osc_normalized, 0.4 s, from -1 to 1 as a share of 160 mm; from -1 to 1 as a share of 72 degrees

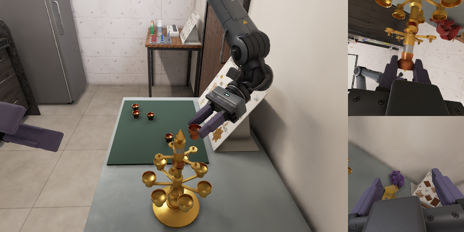R 398 -170 430, 89 42 -17, 38 -48 79, 94. L 481 152 272, -38 -80 -47, 90 -43 0, 31. Base. Camera 651 -263 597, -42 72 -55, 85 52 3

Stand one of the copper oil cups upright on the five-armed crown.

[0.000, 0.000, 0.000, 0.000, 0.000, 0.000, -1.00, 0.005, 0.004, -0.193, 0.000, 0.000, 0.000, 1.00, 0.000, 0.000, 0.000]
